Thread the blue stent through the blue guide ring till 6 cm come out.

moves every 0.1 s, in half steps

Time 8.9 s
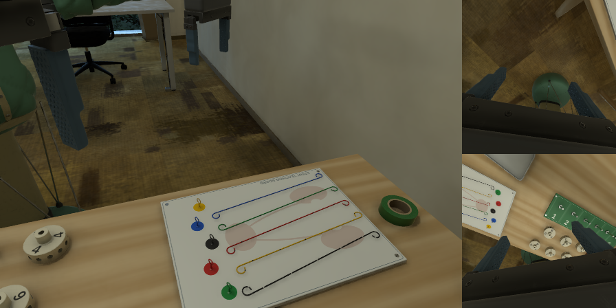C534 R462529284500600500449500414110e341492251 L488550422500600500448500414110e473511546

R496498499 L497496499500500500460
L500502481501492502460
L502508455501482504460
L506518424504470507460
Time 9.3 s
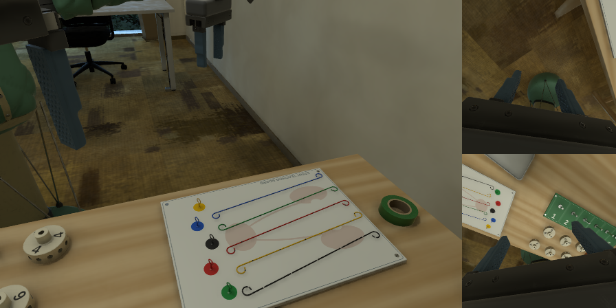C534 R462529284500600500448500414110e340492251 L489552415497600501457500410051e476511541

L513526401505460509460
R497498497 L514532386504454511475e552496379
L514532384502452512500
R496494501 L513534380499452511500
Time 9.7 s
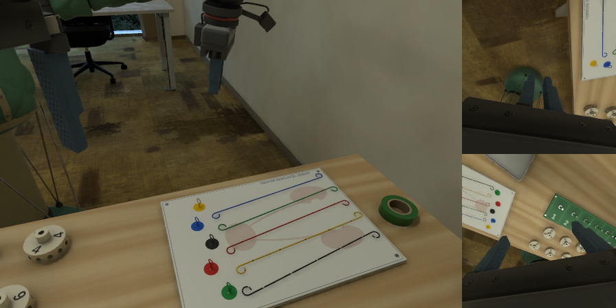C534 R462529284500600500449500414110e340492251 L492559390488599502491501400016e486510518

L512538384499454511500
L513542386497454511500e528524389
L513548382495454510500e523526393
L514548390494460508500e518530401
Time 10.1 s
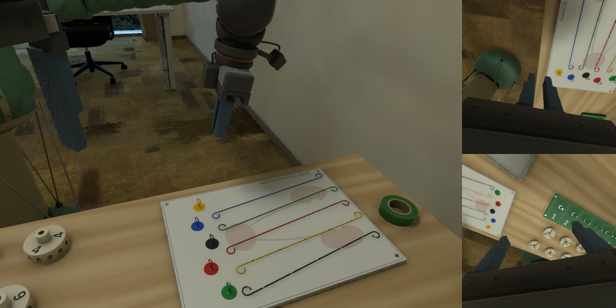C534 R462529284500600500449500414110e340492251 L495570364480598495524500403016e491514496

L513552399496464508500e514534403
L511544420496472506500
L506528449497482503500
L503512476496490501500
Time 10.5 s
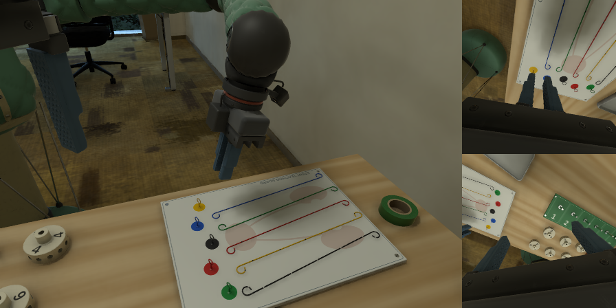C534 R462529283500600500449500414110e340492251 L496579349476597490542501409016e493519481

L502502493
hold
hold
L498498501
R499498503
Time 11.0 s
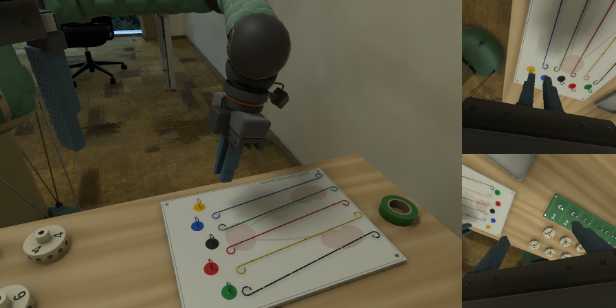C534 R462529283500600500448500414110e340492251 L497579348477597489542500409016e493520480

hold
L497494503
hold
hold
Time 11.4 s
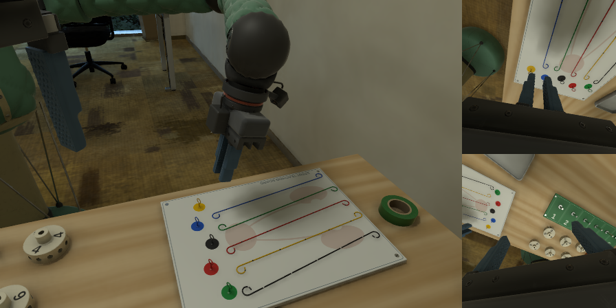C534 R462529284500600500449500414110e340492251 L496578348477597489542500409016e493520480

hold
L520512510507496489500
L541530516513492477500
L551550519515492470500
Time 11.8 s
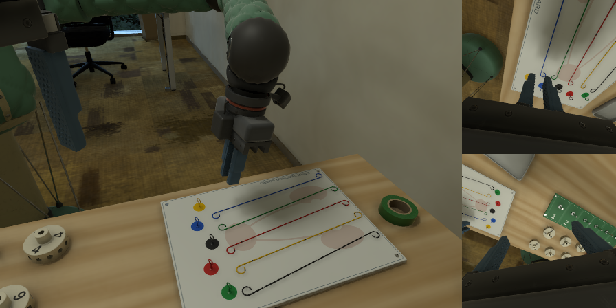C534 R462529284500600500449500414110e340492251 L501582350485599493545500411016e493518480

L549562520514492472500e501504472
L534554514511494482500
L515534508505498490500
L501518504
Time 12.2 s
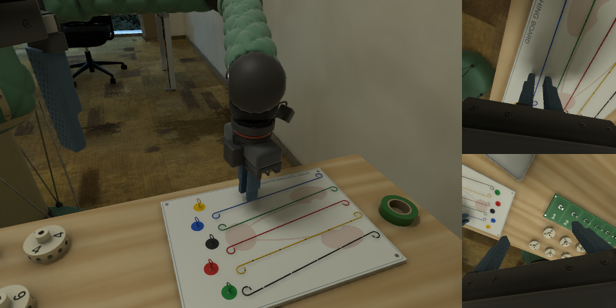C534 R462529284500600500449500414110e340491251 L509593352499600500549500413016e493519477

hold
hold
hold
L501498502
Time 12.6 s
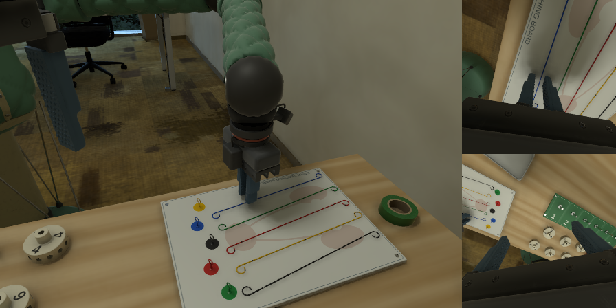C534 R462529284500600500449500414110e340491251 L509594352500600500549500413016e493519477

L503502501500504500500
L504504499500508500500
L504504499500508500500
L502504499
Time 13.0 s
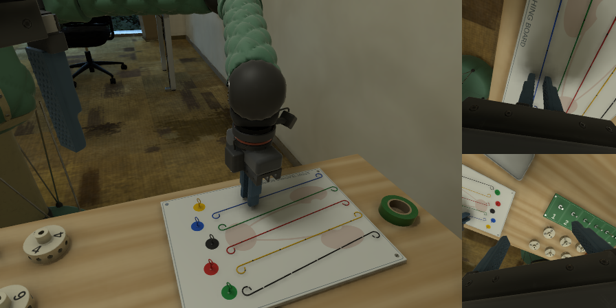C534 R462529284500600500449500414110e340491251 L510596352500600500544500410016e493520476

L498504501
L499504503
L499504503
L499502503
L499498503
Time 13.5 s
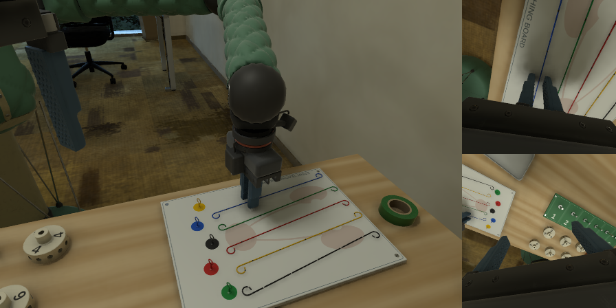C534 R462529284500600500449500414110e340491251 L510597352500600500544500410015e493521476

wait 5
L498500501
L498502501500500500497
L498502501500500500496
hold
L498502501500500500497
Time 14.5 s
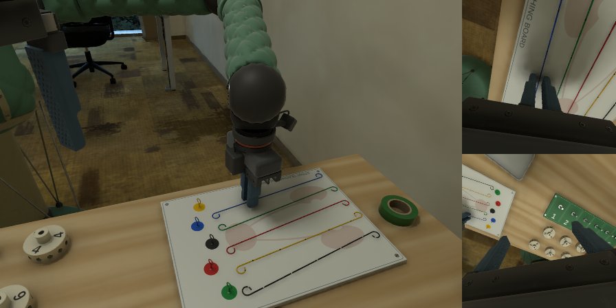C534 R462529284500600500449500414110e340491251 L510597352500600500544500410011e493521476

hold
L499502503500500500497
hold
hold
hold
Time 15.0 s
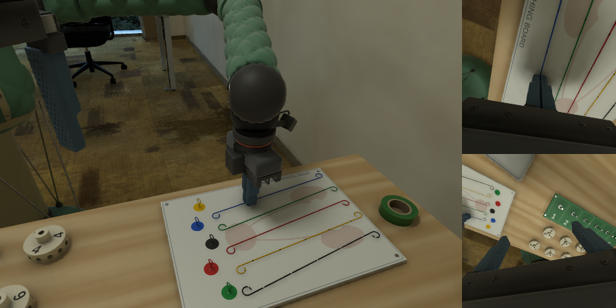C534 R462529283500600500449500414110e340491251 L510597352500600500544500410001e493521476

hold
L498480501
L498452501501502497500
L499418498503506495500
L501396496503510491500e496454482
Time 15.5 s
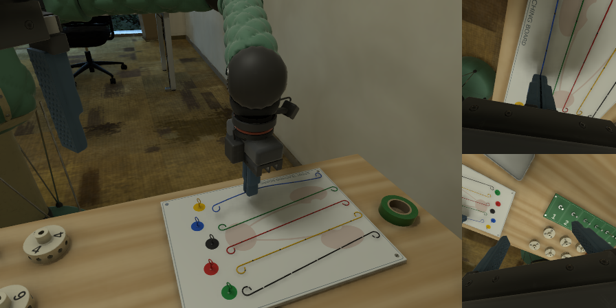C534 R462529284500600500449500414110e340491251 L510588352502600501543500409001e493517476

L501392489507520483500e494440468
L502394480509532476500e492440463
L501416470509548476500e492452456
L501444464508560480500e494474458
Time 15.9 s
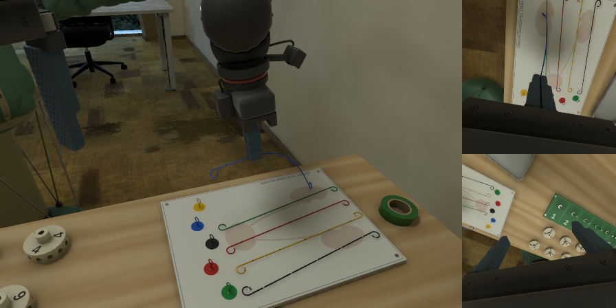C534 R462529284500600500449500414110e340491251 L510567347518598503519500402001e491503472

L497462459509566484500e496486455
L491476461512566485500e496490455
L485484461514564485500e495490453
L481488462516564484500e494490458
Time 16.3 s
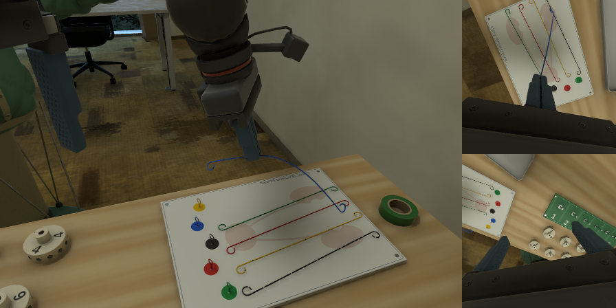C534 R462529283500600500449500414110e340491251 L509561338530595500471509405001e489498465

L475494464516562484500e494494458
L470502468515560482500e496498461
L467514471515560482500e497504467
L466526473517560482500e498508469
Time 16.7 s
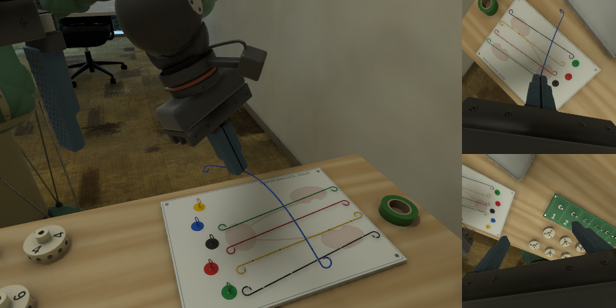C534 R462529283500600500449500414110e340491251 L502562330541591495433526430001e488495459

L463546477517560482500e500518468
L461562479516556484500e501522472
L467576484516546486500
L473578490517534488500
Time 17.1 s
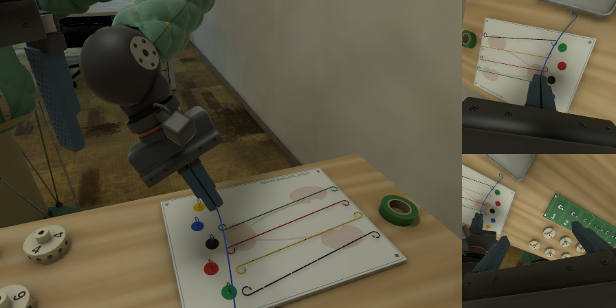C534 R462529283500600500449500414110e340491251 L495576325549586487416543467001e487497454

L482560496514522491500
L489536497508512493500
L496516501
hold
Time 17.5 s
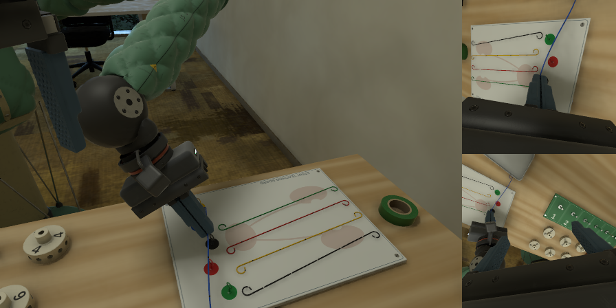C534 R462529283500600500449500414110e340491251 L492586324552584488415550480001e487501449

L499496503
hold
hold
L499500498500498500500
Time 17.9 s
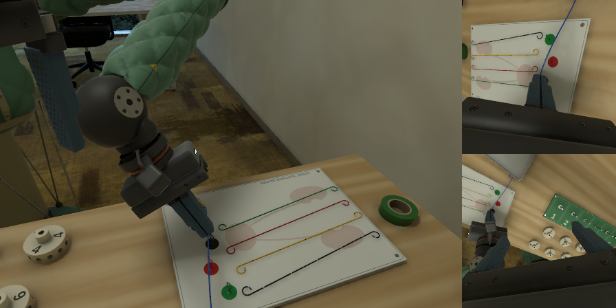C534 R462529283500600500449500414110e340491251 L492586324552584488415549479001e487501449

L498506494500494500500e497508478
L496508493
L496504493
L494500496
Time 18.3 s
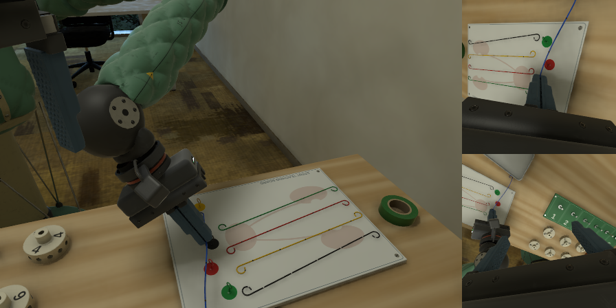C534 R462529283500600500449500414110e340491251 L491588322552584490416549477001e487501446

L492496496
L491494499
L489492499
L488494502499500503500
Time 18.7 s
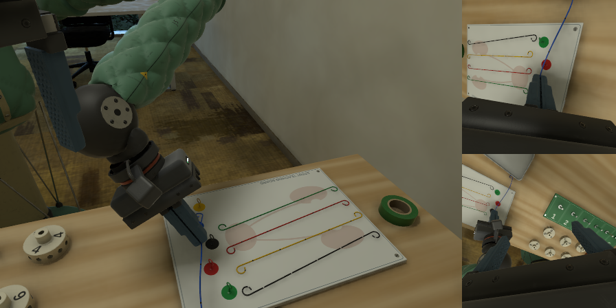C534 R462529283500600500449500414110e340491251 L489587321552585489416549477001e486501445

L488496502499500504500
L491498503498502507500
L491498503497502511500
L491500503498502513500
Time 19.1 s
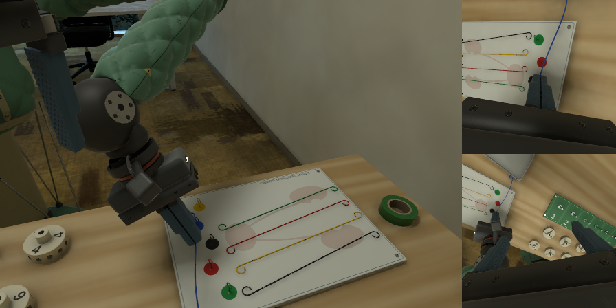C534 R462529283500600500449500414110e340491251 L488587321547587488413544478001e487502447

L490498501497504516500
L489496499496504518500
L491494499496504520500
L493494498497506522500
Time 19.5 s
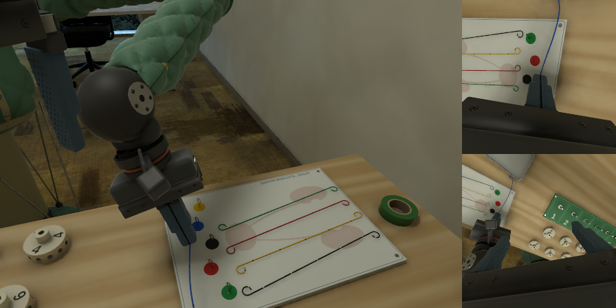C534 R462529283500600500449500414110e340491251 L485587321533593485407530480001e488505450

L497492499497506522500
L499492498496504520500e505524509
L501492497496504520500e504524507
L504494499496504520500e504532501
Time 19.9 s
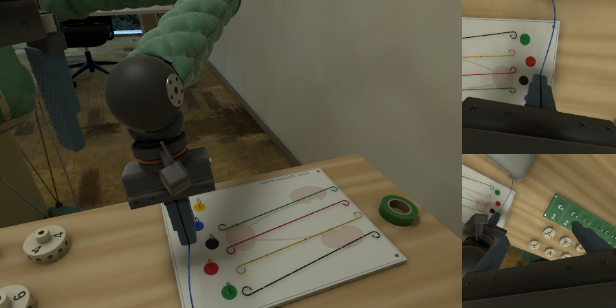C534 R462529283500600500449500414110e340491251 L486586320517597482402514483001e490509454

L506494500496504518500
L511492501497504516500
L510492499498502513500
L512494498497498509500
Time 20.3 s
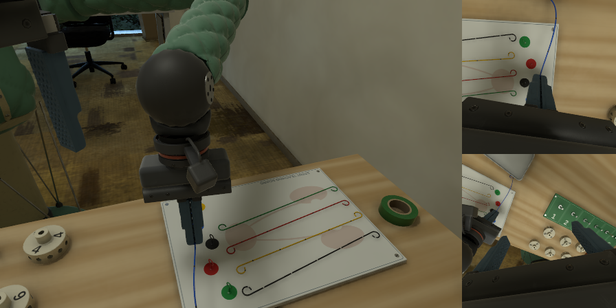C534 R462529283500600500449500414110e340491251 L488585319506598480401503485001e490513456

L516494499498494507500
L527498504499480504500e499508492
L534506512500464500500
L539508521499444498500
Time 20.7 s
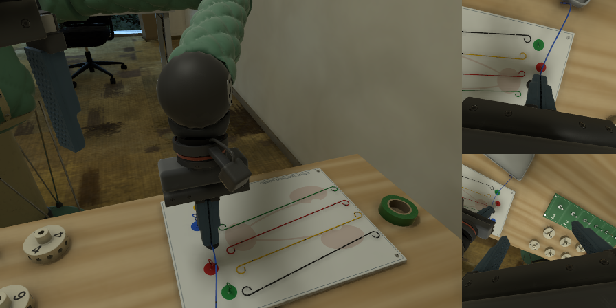C534 R462529283500600500449500414110e340491251 L494586320507598481406500465001e491513456

L540506527500430500500e499502498
L539502533500420500500e499494496
L532500540500414500500e499492496
L526500546500414500500
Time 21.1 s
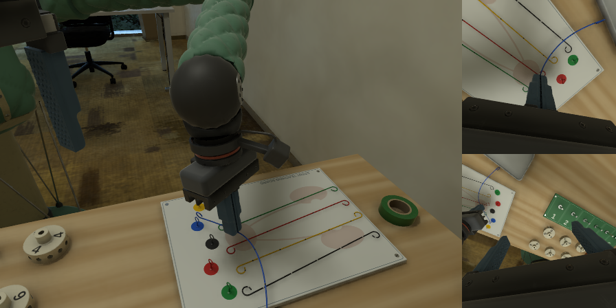C534 R462529283500600500449500414110e340491251 L502587326516598487437500422001e491510458

L521500550500412500500
L511504551502414506500e501510504
L503508552503416514500e502514506
L496510550499418517500e503518509
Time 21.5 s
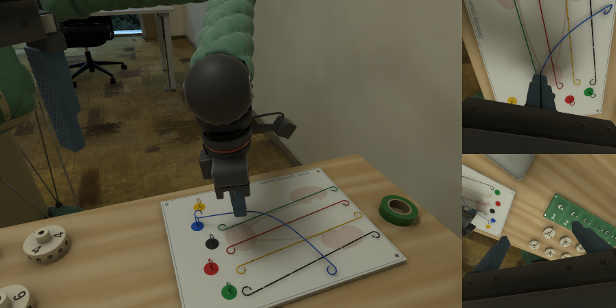C534 R462529283500600500449500414110e340491251 L505589338514599501507500400001e491510462

L489508548497422516500e504522520
L487506532496444514500e504524511
L489506510496472512500e503526501
L487506498495488510500e502524493
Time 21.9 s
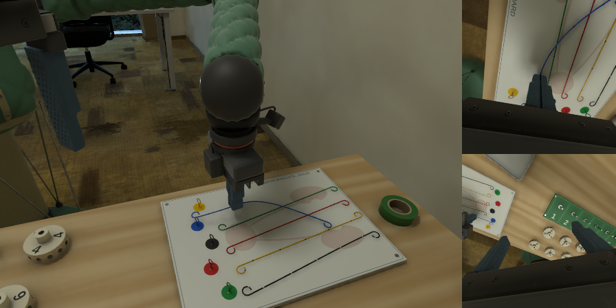C534 R462529284500600500448500414110e340491251 L503591343503600501541500409001e492513467

L484504495496492508500
L472504492497492505500
L460506492499492503500
L454504488500494500500
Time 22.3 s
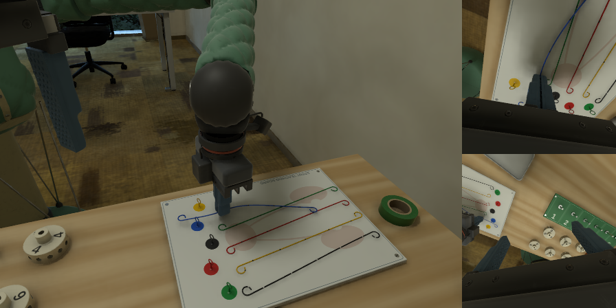C534 R462529284500600500449500414110e340491251 L496593341500600500547500411001e492515467

L457500485500494500500
L468498485
L480498490500498500500
L491498497
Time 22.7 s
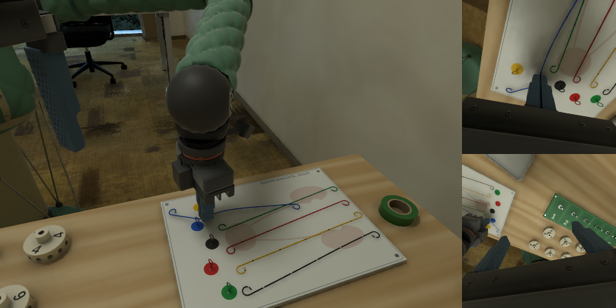C534 R462529283500600500449500414110e340491251 L490593338500600500549500413001e492515463

hold
L499498503
hold
hold
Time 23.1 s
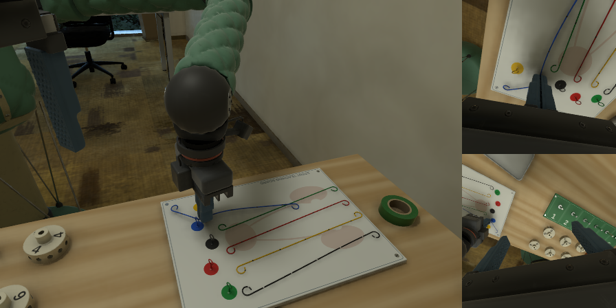C534 R462529283500600500449500414110e340491251 L490594338500600500549500413001e492515463

hold
hold
L499496503
L501496504
L507496508
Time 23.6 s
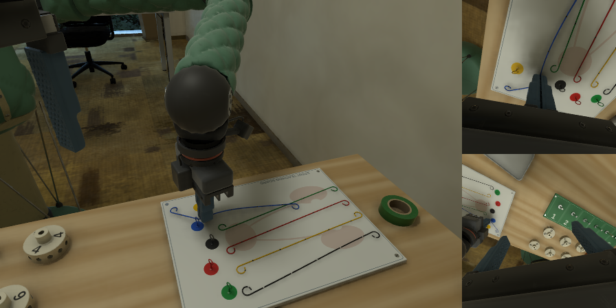C534 R462529283500600500449500414110e340491251 L490593338500600500549500413001e492515463

L512490511e500502500
L516478511e499494498
L516454509499502498500
L510426505503504495500
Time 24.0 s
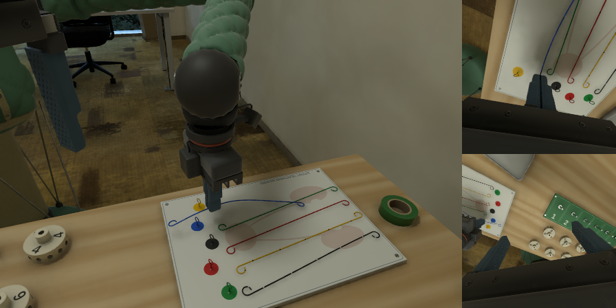C534 R462529283500600500449500414110e340491251 L494587340501600500548500412001e492512465

L508402499505512490500e492452482
L507396489510528480500
L510406480510544473500
L513432475507556477500
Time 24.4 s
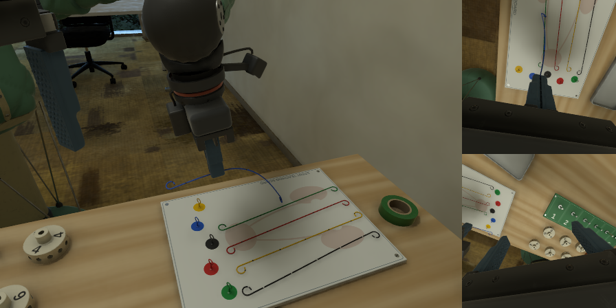C534 R461529283500600500449500414110e340491251 L496566337517599504524499403001e489499462

L518456477504564482500e493480479
L518472477501568485500e497492491
L515480480500568487500e501506497
L508486480498570488500e504516507
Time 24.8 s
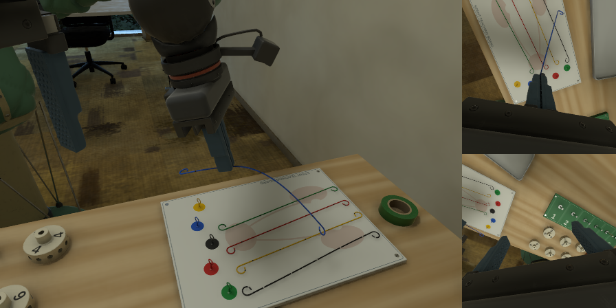C534 R462529284500600500449500414110e340491251 L499561331527596493473500404001e488495461

L503492482497568491500e506520511
L499498484496570495500e508528510
L495506485497570497500e509534514
L490518489497568499500e509542509
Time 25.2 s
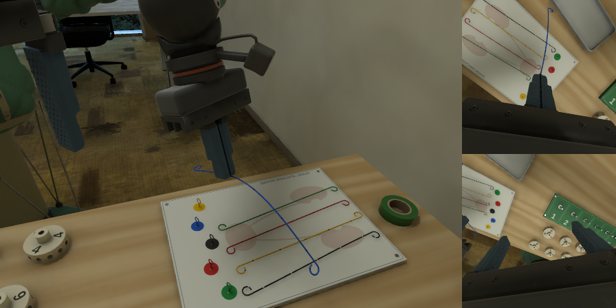C534 R462529283500600500448500414110e340491251 L498562327522595477428500431001e489498466

L485534492500566500500e509548503
L480552492503566503500
L478568492508562504500
L478576492512548504500
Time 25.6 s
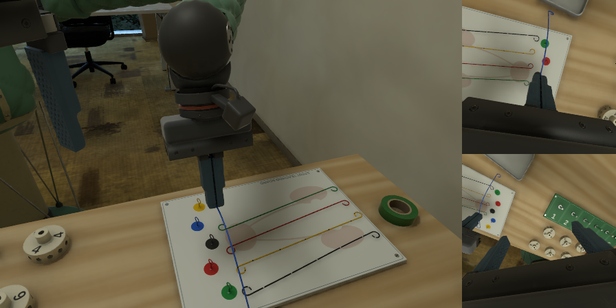C534 R462529283500600500449500414110e340491251 L495575325508596474404501472001e491508466

L482572496512534504500e502542461
L486552496509522503500e500530468
L491528499506512500500
L494510502
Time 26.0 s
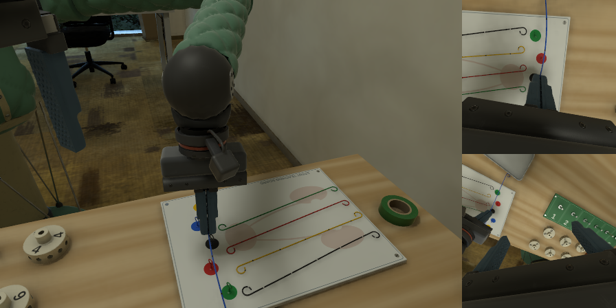C534 R462529283500600500449500414110e340492251 L492586324503598480401501486001e491514461

L499500504500500500500
hold
hold
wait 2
L499496503
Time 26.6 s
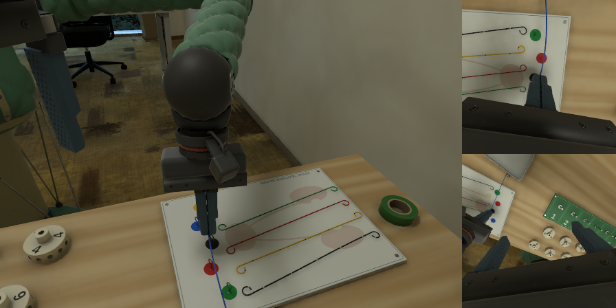C534 R462529283500600500449500414110e340492251 L492586324503598480401500486001e491514461

hold
hold
L495494497
L491494491
L488496489
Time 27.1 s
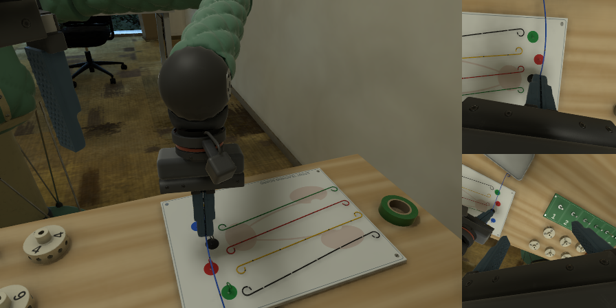C534 R462529283500600500449500414110e340492251 L491585323503598480401500486001e491514460

L487498494
L489500497
L492504501
L492506501
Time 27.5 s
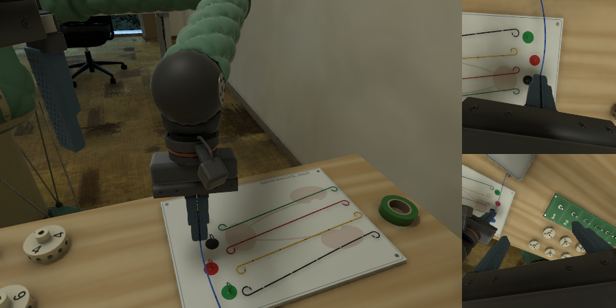C534 R462529283500600500449500414110e340492251 L489587322503598480401500486001e491514459

L489506499
L489504497
L491502497
L491500499
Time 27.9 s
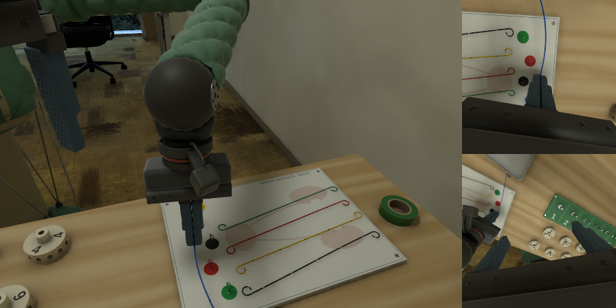C534 R462529283500600500449500414110e340492251 L487588321503598480401500486001e491515458

L492498501
L494496502
hold
hold
hold
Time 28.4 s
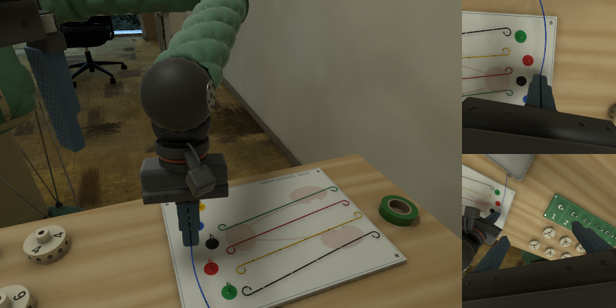C534 R462529283500600500449500414110e340492251 L486588321503598480401500486001e491515457

L504496507
L510496511
L508500512
L504504507
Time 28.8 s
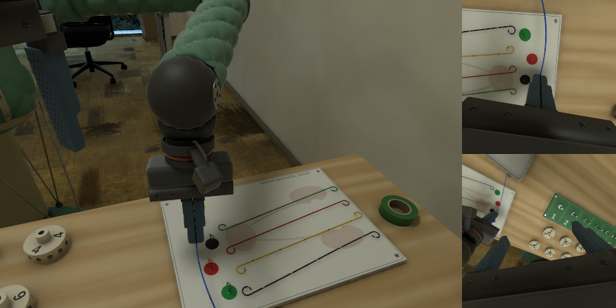C534 R462529283500600500449500414110e340492251 L488588322503598479401500486001e491515459

L501504502
L499504498
L497502497
L494498496
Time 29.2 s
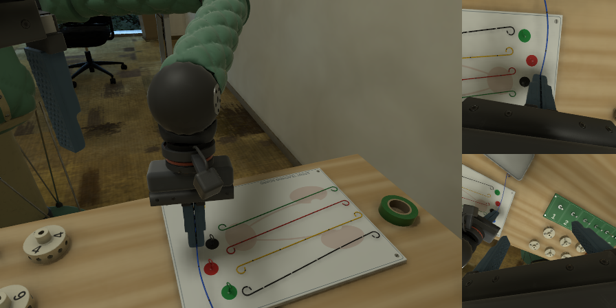C534 R462529283500600500449500414110e340492251 L488589321503598480401500486001e491516458

L492494494e497500480
L492494494e497502480
L495494497
hold
